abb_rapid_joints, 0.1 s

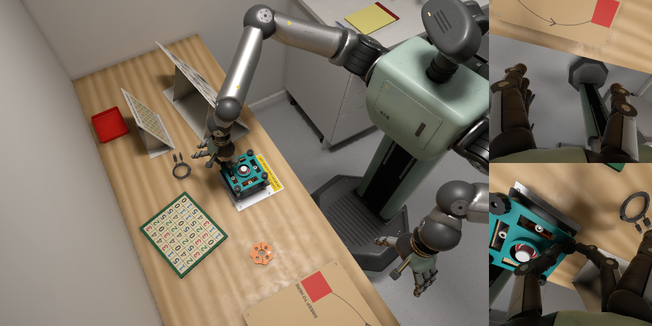R joints 121 40 -135 92 -67 20 -164, 579 -336 121, 2 -5 -100, 51 -86 5, 19, tips 0 -22 145, 23 103 128, 0 15 147, -23 103 129. L joints 151 47 -132 120 -78 36 -118, 440 282 277, 0 0 -100, 0 -100 0, 126, tips 0 76 145, 23 -74 147, 0 -74 147, -23 -74 147. Torso joints 698. Base. Camera 887 263 1222, -29 -43 -86, -80 60 -4
T_ROB_R: MoveAbsJ [121.4,40.1,-134.6,91.9,-67.0,19.7,-163.6], vmax, fine, tool0;
T_ROB_R: g_MoveTo 19.2;
T_ROB_R: Set_thumb [0.0,-22.0,145.1];
T_ROB_R: Set_index [23.0,103.4,128.3];
T_ROB_R: Set_middle [0.0,14.8,147.2];
T_ROB_R: Set_ring [-23.0,103.0,128.6];
T_ROB_L: MoveAbsJ [150.6,47.2,-132.1,120.1,-77.6,35.8,-118.0], vmax, fine, tool0;
T_ROB_L: g_MoveTo 126.1;
T_ROB_L: Set_thumb [0.0,75.7,144.9];
T_ROB_L: Set_index [23.0,-74.1,146.5];
T_ROB_L: Set_middle [0.0,-74.1,146.5];
T_ROB_L: Set_ring [-23.0,-74.1,146.5];
Set_torso [698.2];
Set_base [0.0,0.0,0.0];

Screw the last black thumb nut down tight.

T_ROB_R: MoveAbsJ [120.7,40.1,-133.7,91.3,-68.0,19.6,-158.1], vmax, fine, tool0;
T_ROB_R: g_MoveTo 4.2;
T_ROB_R: Set_thumb [0.0,-13.1,141.7];
T_ROB_R: Set_index [23.0,103.5,128.2];
T_ROB_R: Set_middle [0.0,-1.6,139.6];
T_ROB_R: Set_ring [-23.0,103.6,128.0];
Set_base [0.0,0.1,0.0];
